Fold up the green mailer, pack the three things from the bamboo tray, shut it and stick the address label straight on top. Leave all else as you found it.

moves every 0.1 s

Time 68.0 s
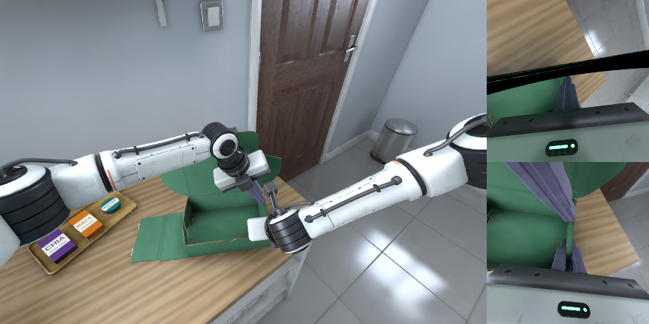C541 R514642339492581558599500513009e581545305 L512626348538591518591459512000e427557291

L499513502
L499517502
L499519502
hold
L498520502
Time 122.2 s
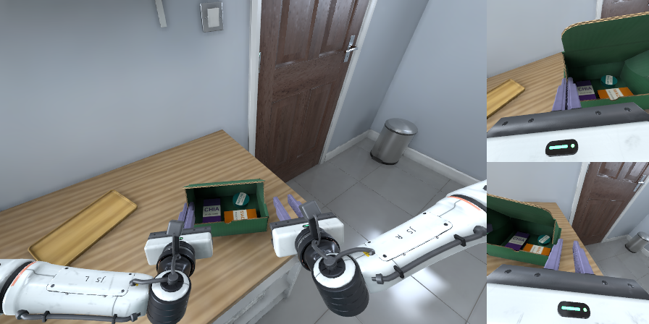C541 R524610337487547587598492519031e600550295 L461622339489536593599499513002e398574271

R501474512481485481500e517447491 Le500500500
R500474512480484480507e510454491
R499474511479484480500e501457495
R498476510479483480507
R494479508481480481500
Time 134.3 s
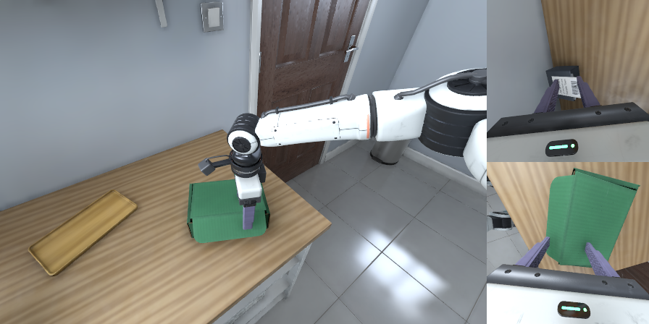C541 R499624337499600507483493598092e566533307 L299613302470587539553549431046e362540217

R501477499 L558494518499500499500
R500484500 L559495519499500498500
L560495519498501498495
L560495518498501498500
L560495519499500498500
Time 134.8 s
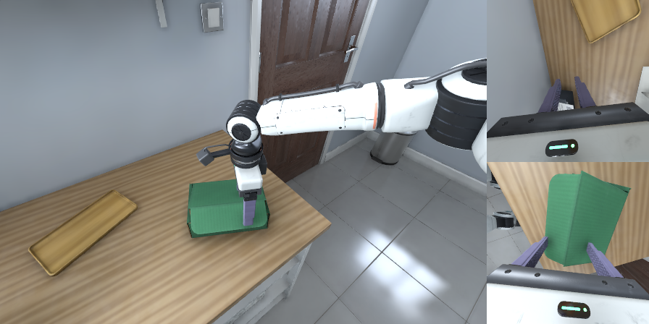C541 R499619337499600507483493598100e567530306 L332610312471589537554546430036e362540213

R500500500 L560496519499500498500
Re499500500 L559496519498500498495e501493522
L559496518e503490526
L559495518
L560495516
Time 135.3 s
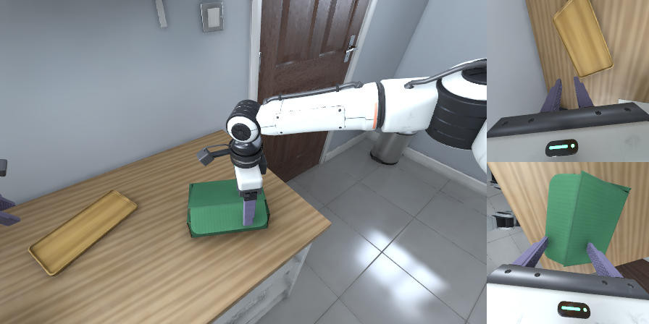C541 R499619337499600507483493598100e567530306 L365607323472590535555545429031e363536226

L560495514502501500500
L560495512504501502500
L561494511506500504500e511490535
L561494511506500504500
L561494511506500504500
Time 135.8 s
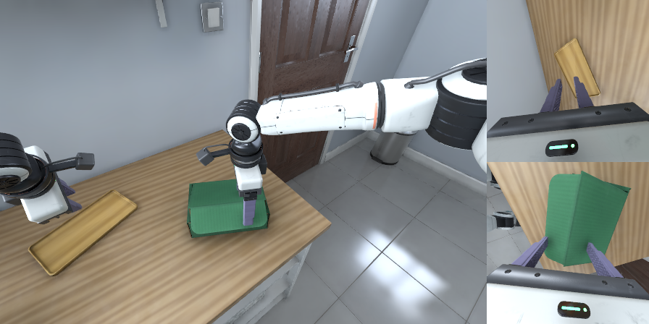C541 R499619337499600507483493598100e567530306 L399604329467584543551554433031e368532245

L561495510507500504500
L561494510507500505500e534494551
L559494510506500505500e540494550
L556494510506500504500e543498545
L539496506504500502500e532498529
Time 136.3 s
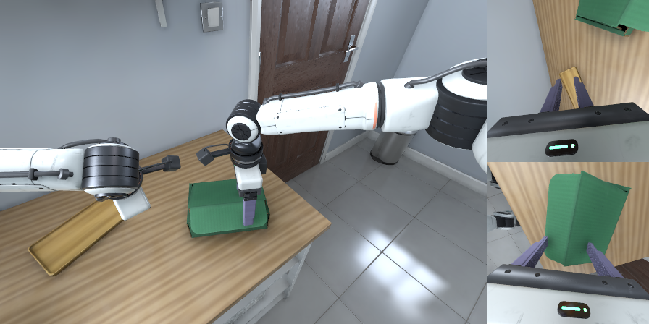C541 R499619337499600507483493598100e566530306 L431601335460575553545566440031e388530273

L517498502502500501500e514500512
L503500501e504500503
hold
hold
hold
hold
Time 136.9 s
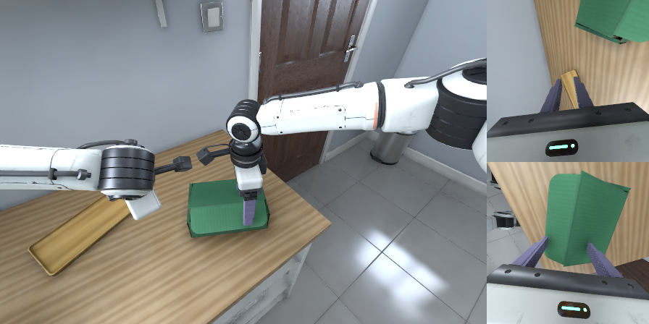C541 R499619337499600507483493598100e567530306 L433600335459574553545567441031e392529276

hold
hold
L500499499
hold
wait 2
R500499498504500501506 L507505498509495489493
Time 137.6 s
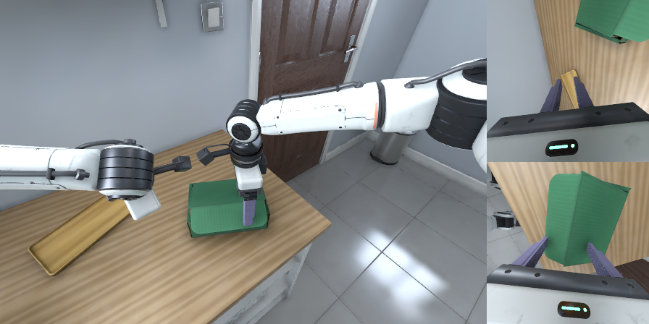C541 R499619337499600508483492598100e567530306 L433600335461574555547567443031e392529276

R500497496507501501512 L514510497518490477487
R500496494508501501500 L515511495521489473500
R500496494508501501518e506487497 L515510496522489473482
R501497495508501501500 L516510496522488474500
R500497495508501501505 L517511496522488474495
